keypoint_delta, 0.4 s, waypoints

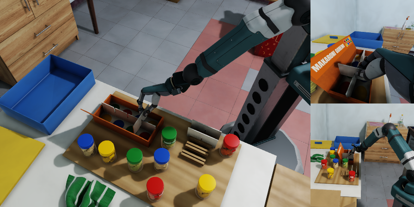R -40 757 546, -36 78 -51, -84 -2 55, 0, tips 15 40 124, 22 52 125, 4 54 125. Base. Camera 1632, 0 79 61, 100 0 0

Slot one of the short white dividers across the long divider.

R500529500501500500501500500t502509497i499494497m500497498 B500500500
